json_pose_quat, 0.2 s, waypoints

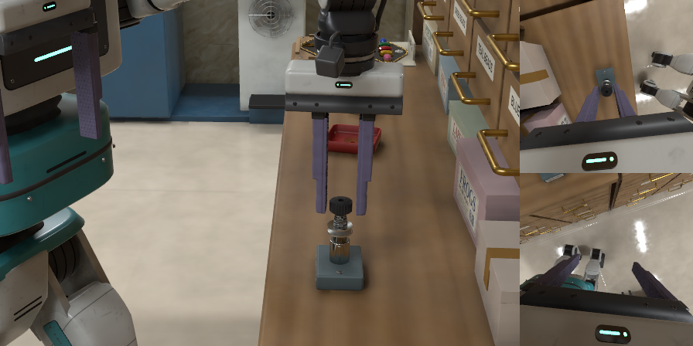R 309 -208 1063, 0 0 -100, 0 -100 0, 128. L 548 16 959, 0 0 -100, -93 -37 0, 35. Camera 923 -834 1400, -45 80 -40, 87 49 -1
{"right": {"position": [0.309, -0.208, 1.063], "rotation": [0.001, -1.000, 0.000, 0.000], "gripper": 0.128}, "left": {"position": [0.548, 0.016, 0.959], "rotation": [0.000, 0.827, -0.563, 0.001], "gripper": 0.035}}

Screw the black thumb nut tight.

{"left": {"rotation": [0.000, 0.937, -0.350, 0.001]}}
